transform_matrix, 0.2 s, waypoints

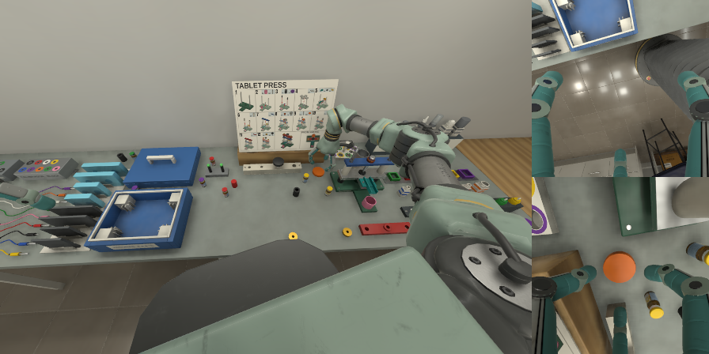R 558 -453 74, 0 0 -100, -57 82 0, 66, tips 0 -41 146, 36 20 146, -36 20 146. L 329 329 451, 0 0 -100, 0 -100 0, 142, tips 0 82 147, 71 -41 147, -71 -41 147. Base. Camera 98 -24 679, 59 -20 -78, -31 -95 0
right matrix: -0.821 -0.570 -0.002 0.558 -0.570 0.821 0.002 -0.453 0.001 0.002 -1.000 0.074; gripper: 0.066; thumb: 0.000 -0.041 0.146; index: 0.036 0.020 0.146; middle: -0.036 0.020 0.146
left matrix: 1.000 0.002 -0.002 0.329 0.002 -1.000 0.001 0.329 -0.002 -0.001 -1.000 0.451; gripper: 0.142; thumb: 0.000 0.082 0.147; index: 0.071 -0.041 0.147; middle: -0.071 -0.041 0.147
base: 0.000 0.000 0.000

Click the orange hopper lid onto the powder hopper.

right matrix: -0.821 -0.571 -0.002 0.558 -0.571 0.821 0.002 -0.453 0.001 0.002 -1.000 0.065; index: 0.035 0.020 0.146
left matrix: 1.000 0.002 -0.002 0.329 0.002 -1.000 0.000 0.329 -0.002 0.000 -1.000 0.451
